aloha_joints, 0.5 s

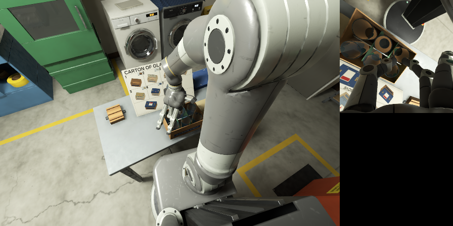R joints -5 5 -2 132 -19 67 -146, 362 12 154, -25 -2 -97, -64 75 14, 12, tips 0 -11 175, 30 118 163, 0 25 178, -30 120 161. Torso joints 718. Base. Camera 7 140 773, 52 -13 -84, -24 -97 0
[-0.088, 0.093, -0.040, 2.305, -0.327, 1.165, -2.556, 0.08, 0.000, -0.011, 0.175, 0.030, 0.118, 0.163, 0.000, 0.025, 0.178, -0.030, 0.120, 0.161, 0.718, 0.000, 0.000, 0.000]

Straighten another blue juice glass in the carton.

[-0.021, 0.048, -0.118, 2.269, -0.249, 1.197, -2.210, 0.09, 0.000, -0.011, 0.175, 0.030, 0.122, 0.160, 0.000, 0.027, 0.178, -0.030, 0.125, 0.157, 0.718, 0.000, 0.000, 0.000]
